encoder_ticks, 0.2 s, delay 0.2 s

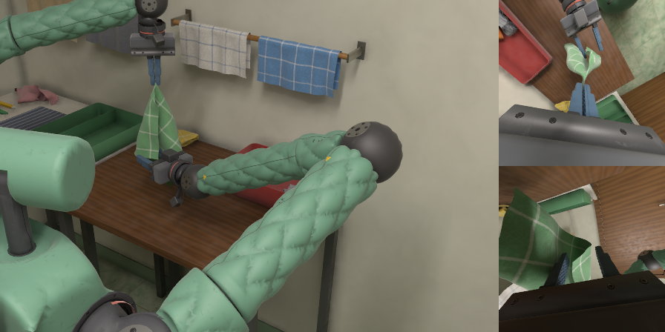R joints 115 18 -119 118 -50 -29 -23, 639 274 173, 21 98 -4, -98 21 0, 50. L joints 131 50 -103 101 118 -104 -90, 697 290 370, 0 0 -100, -64 77 0, 2. Torso joints 457. Camera -357 -710 903, 73 48 -48, 56 -83 2
3362,2249,695,3386,1474,1719,1788,50,3544,2621,873,3192,3396,867,1029,2,457

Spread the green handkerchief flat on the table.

3365,2250,697,3386,1476,1722,1791,50,3544,2621,873,3191,3396,867,1029,3,457
